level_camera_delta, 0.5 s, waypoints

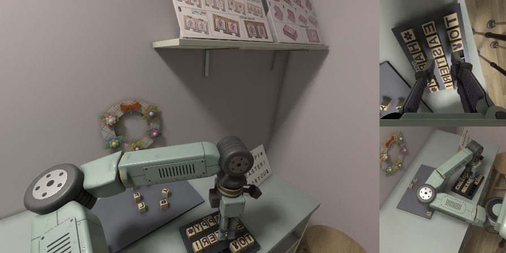R 99 452 300, 0 100 0, 11 0 -99, 31. Base. Camera 532, 0 41 91, 100 0 0

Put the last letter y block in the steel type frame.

R416490575500596500500 B500500500
